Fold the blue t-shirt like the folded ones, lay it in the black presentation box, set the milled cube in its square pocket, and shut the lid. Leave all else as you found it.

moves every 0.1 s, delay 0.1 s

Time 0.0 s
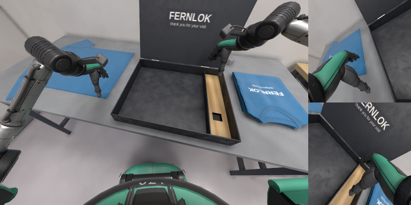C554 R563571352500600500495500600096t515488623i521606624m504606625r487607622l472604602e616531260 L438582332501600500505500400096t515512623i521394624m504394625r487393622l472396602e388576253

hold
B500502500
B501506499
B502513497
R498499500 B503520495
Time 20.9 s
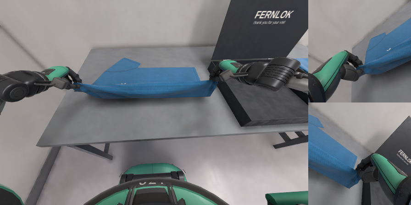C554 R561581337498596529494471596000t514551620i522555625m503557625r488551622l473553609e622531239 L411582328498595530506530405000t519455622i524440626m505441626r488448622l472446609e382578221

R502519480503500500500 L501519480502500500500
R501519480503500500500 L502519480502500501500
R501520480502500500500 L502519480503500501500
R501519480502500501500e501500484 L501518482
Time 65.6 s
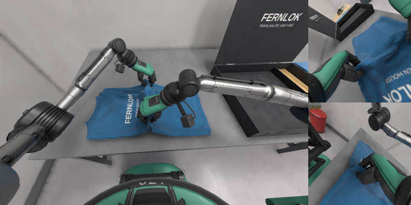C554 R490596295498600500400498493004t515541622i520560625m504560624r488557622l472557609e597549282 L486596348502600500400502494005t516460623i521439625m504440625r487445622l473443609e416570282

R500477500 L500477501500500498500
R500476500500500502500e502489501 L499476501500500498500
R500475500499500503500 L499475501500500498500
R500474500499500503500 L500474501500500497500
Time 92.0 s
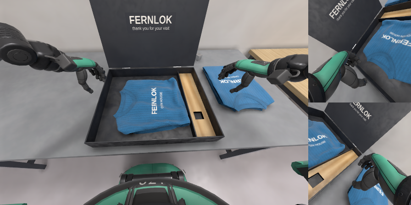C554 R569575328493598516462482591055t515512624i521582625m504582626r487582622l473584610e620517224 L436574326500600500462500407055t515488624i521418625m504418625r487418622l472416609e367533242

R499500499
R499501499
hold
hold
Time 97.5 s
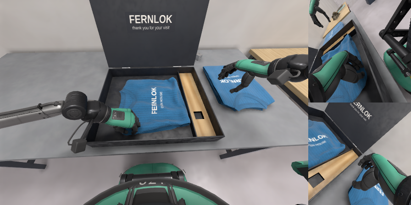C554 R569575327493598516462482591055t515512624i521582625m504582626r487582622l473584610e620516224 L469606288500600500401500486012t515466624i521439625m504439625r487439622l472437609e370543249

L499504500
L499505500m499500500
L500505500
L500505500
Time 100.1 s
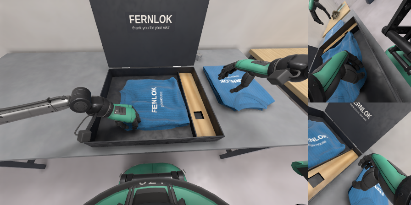C554 R569575327493598516462482591055t515512624i521582625m504582626r487582622l473584610e620516224 L469608294500600500401500487013t515467624i521439625m504440625r487439622l472437609e372544253

hold
L499491500500499500500
L499482501500498500500
L498477501500497500500
L498476501500496500500t500503500i500497500m500498500r500497500l500497500
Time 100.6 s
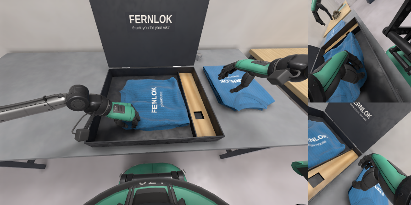C555 R569575327493598516462482591055t515512624i521582625m504582626r487582622l473584610e620516224 L468604294500600500401500485014t515467624i521439625m504437626r487439622l472437609e372543252

L496477501500494500500t500509500i500491500m500493499r500491500l500491500
L495479502500492500500t500514500i500486500m500488499r500487500l499486500
L492480504500490500500t500517500i500483500m500485500r500483500l500487500
L489480505500488500500t500513500i500487500m500488500l501487500
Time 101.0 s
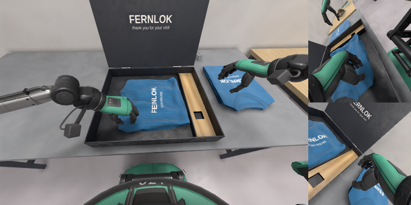C554 R569575327493598516462482591055t515512624i521582625m504582626r487582622l473584610e620516224 L467595295500600500403500477029t515475624i521431625m504431625r487431622l472429609e370540249

L486481505500486500500t500508500r500492500
L484482506500485500500m500497500
L481483507500485500500l500499500
L479483508500485500500
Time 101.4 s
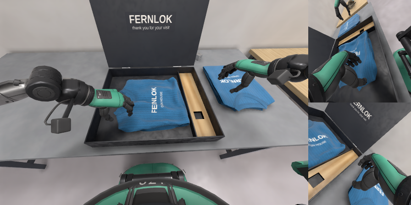C554 R569575327493598516462482591055t515512624i521582625m504582626r487582622l473584610e620516224 L461587297500600500409500459054t515488624i521419625m504419625r487418622l473416609e368536243

L478484509500484500500
L478485509500484500500
L479487509500484500500
L480487510500483500500
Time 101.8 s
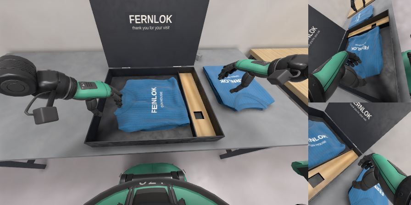C554 R569575327493598516462482591055t515512624i521582625m504582626r487582622l473584610e620516224 L452580301500600500421501439055t515488624i521418625m504418626r487418622l473416609e366533234

L481488510500483501500
L482489509500484501500
L482490509500484500500
L482490509500484500500
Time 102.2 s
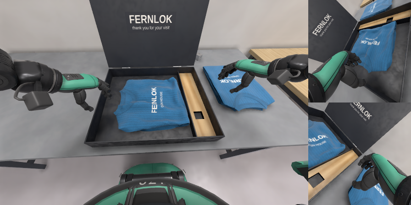C554 R569575327493598516462482591055t515512624i521582625m504582626r487582622l473584610e620516224 L444575305500600500437500422055t515488624i521418625m504418626r487418622l473416609e365531229

L483490509500485500500
L484492509500486501500
L485493509500486501500
L486494509500486500500
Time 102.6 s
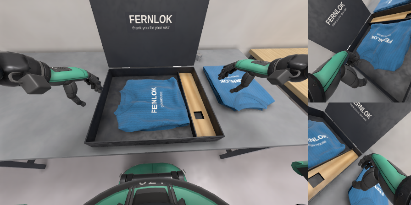C554 R569575327493598516462482591055t515512624i521582625m504582626r487582622l473584610e620516224 L437572309500600500456500410055t515488624i521418625m504418625r487418622l473416609e365530227

L487494508500487500500
L487495508500488500500
L488496507500490500500
L490497507500491501500
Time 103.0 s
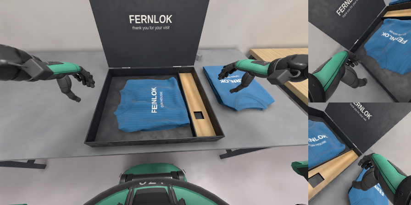C554 R569575327493598516462482591055t515512624i521582625m504582626r487582622l473584610e620516224 L431569312501600500474500403055t515488624i521418625m504418625r487418622l473416609e365530227

L491498506500491501500
L492498505500492500500
L495499503
hold
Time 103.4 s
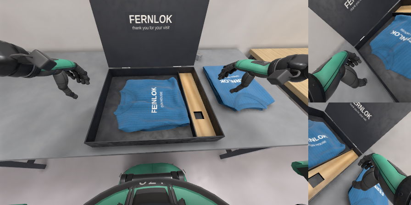C555 R569575327493598516462482591055t515512624i521582625m504582626r487582622l473584610e620516224 L427568315500600500486500401055t515488624i521418625m504418625r487418622l473416609e365530228

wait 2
Ri500501500
Rt500494501i501507501m500504500r500494498l500499500
Rt500486501i501512501m501512501r501476489l502482498
Rt500480499i502519499m502519500r502459466l505463485
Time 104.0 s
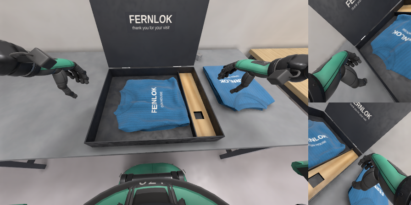C554 R569575327493598516462482591062t515508625i521586626m504584626r487578621l473583610e620516224 L427568315500600500487500401055t515488624i521418625m504418625r487418622l473416609e365530228

Rt500482498i502517498m502520500r502466451l506457461
Rm501513499r502483461l504474457
Rl500493469
Rl500501486
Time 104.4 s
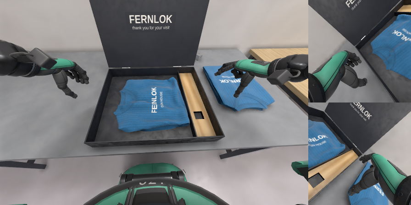C554 R569575327493598516462482591096t515488623i524606624m506606626r490539571l479538569e620516224 L427568315500600500487500401055t515488624i521418625m504418625r487418622l473416609e365530228

Rr500501496
Rl501500497
hold
hold
hold
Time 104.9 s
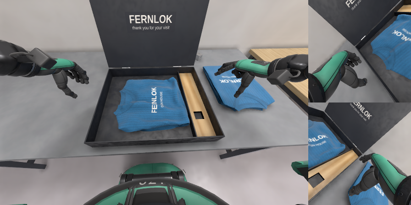C554 R569575327493598516462482591096t515488623i524606624m506606625r490540566l479539560e620516224 L427568315500600500487500401055t515488624i521418625m504418625r487418622l473416609e365530228

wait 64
B500500501
B498497505
B496491514
B493485524
B490480533
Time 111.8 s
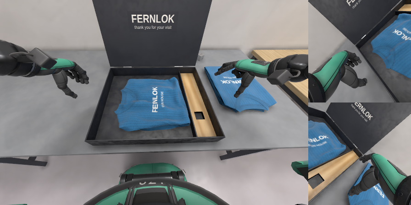C555 R569575327493598516462482591096t515488623i524606624m506606625r490540566l479539560e621516223 L427569315501600500487500401055t515488624i521418625m504418625r487418622l473416609e365530230

B488474541
B486469550
B484464558
B482460564
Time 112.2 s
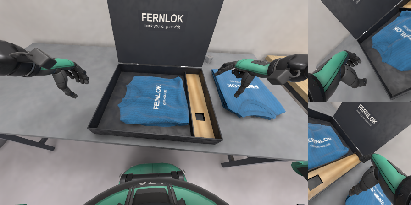C555 R569575327493598516462482591096t515488623i524606624m506606625r490540566l479539560e619516222 L427568315500600500487500401055t515488624i521418625m504418626r487418622l473416609e364530232

B482457569
B481454574
B480451578
B479450580
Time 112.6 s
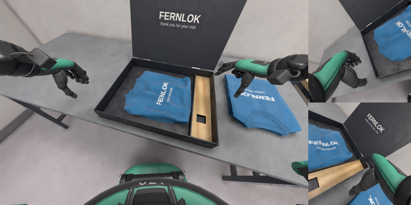C554 R569575327493598516462482591096t515488623i524606624m506606625r490540566l479539560e618516222 L427568315500600500487500401055t515488624i521418625m504418626r487418622l473416609e363530233

B479450580
B478450580
B479451579
B480453576
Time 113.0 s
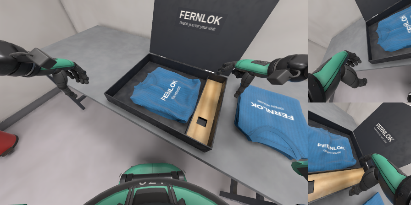C554 R569575327493598516462482591096t515488623i524606624m506606625r490540566l479539560e618516222 L427568315500600500487500401055t515488624i521418625m504418625r487418622l473416609e363530233

B481456571
B482459566
B484463560
B485467553
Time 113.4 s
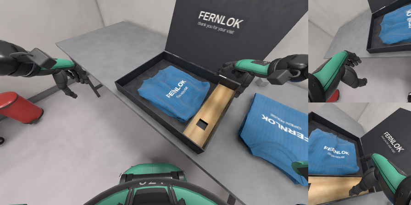C554 R569575327493598516462482591096t515488623i524606624m506606625r490540566l479539560e619516222 L427568315500600500487500401055t515488624i521418625m504418625r487418622l473416609e363530232

B487472545
B489477536
B492483527
B495489518
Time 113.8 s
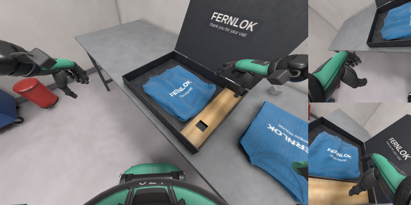C554 R569575327493598516462482591096t515488623i524606624m506606625r490540566l479539560e619516223 L427568315500600500487500401055t515488624i521418625m504418625r487418622l473416609e364530230

hold
hold
hold
hold
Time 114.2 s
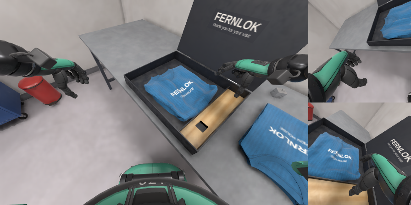C555 R569575327493598516462482591096t515488623i524606624m506606625r490540566l479539560e621516224 L427568315500600500487500401055t515488624i521418625m504418625r487418622l473416609e365530228

hold
hold
hold
hold
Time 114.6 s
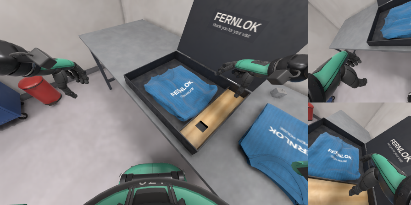C554 R569575327493598516462482591096t515488623i524606624m506606625r490540566l479539560e620516224 L427568315500600500487500401055t515488624i521418625m504418625r487418622l473416609e365530228

hold
hold
hold
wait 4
R507500495500501500500t500509502i500493501m500496500
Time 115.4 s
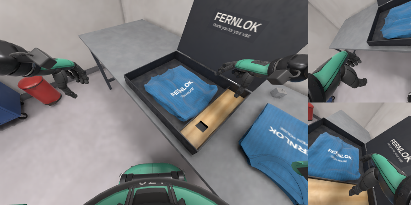C554 R569575327493598516462482591096t515488623i524606624m506606625r490540566l479539560e620516224 L427568315500600500487500401055t515488624i521418625m504418626r487418622l473416609e365530228

R515500489499503500500t500515502i500488501m500491500
R521499485499504500500t500516501i500486501m500488500
R522499484499504500500i500490500m500488500
R524500484499504499500t500503500i500496500m500495500
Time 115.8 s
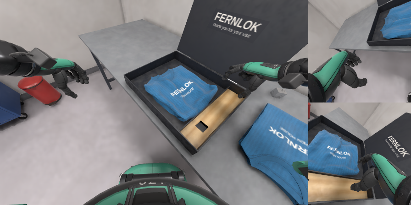C554 R575575323494599516466483592076t515503625i524592626m506596625r490540566l479539560e619512218 L427568315500600500487500401055t515488624i521418625m504418625r487418622l473416609e365530228

R525501484498505499500t500501500i500498500m500495500
R527501483498506500500
R528500482498506500500m500497500
R529500482498506499500
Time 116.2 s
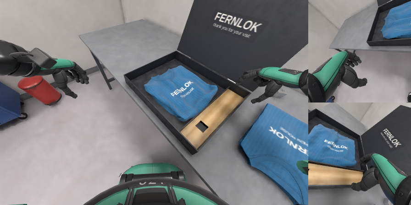C555 R586575316495599514473485595069t515505624i523589626m506590625r490540566l479539560e615507209 L427568315500600500487500401055t515488624i521418625m504418625r487418622l473416609e365530228

R530501482498506499500
R531501483498506500500
R531501483498506500500
R531501484498507499500
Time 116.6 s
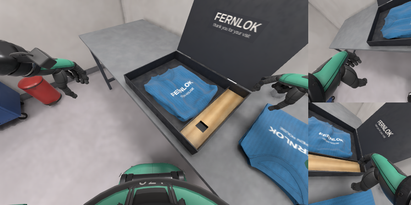C554 R599575309497599512481487597069t515505624i523589626m506589625r490540566l479539560e611506200 L427568315500600500487500401055t515488624i521418625m504418625r487418622l473416609e365530228

R531501485498508499500
R534502489498508499500
R537502494498507500500
R542504500497507500500
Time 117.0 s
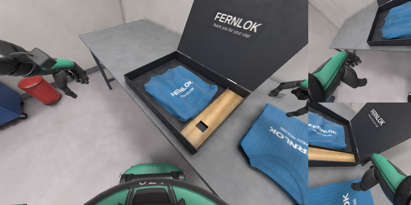C554 R613576303499599510492490599069t515505624i523589626m506589625r490540566l479539560e608506195 L427568315500600500487500401055t515488624i521418625m504418626r487418622l473416609e365530228

R545505506497508500500
R546506511497508500500
R546506515498508499500
R543506519498508499500
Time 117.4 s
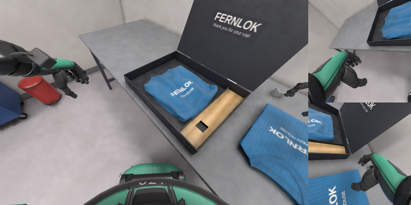C554 R631578306499600506502494600069t515505624i523589626m506589625r490540566l479539560e612509199 L427568315500600500487500401055t515488624i521418625m504418626r487418622l473416609e365530228

R539506522498508499500
R534507524498508500500
R530508525499507499500
R528509526499507499500
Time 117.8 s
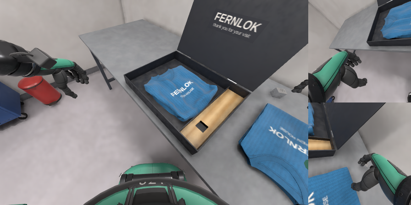C554 R647581315499600503513497599069t515505624i523589626m506589625r490540566l479539560e617513211 L427568315500600500487500401055t515488624i521418625m504418625r487418622l473416609e365530228

R527510526499506499500
R526511527499506500500
R524511527499505500500
R522511526499505499500
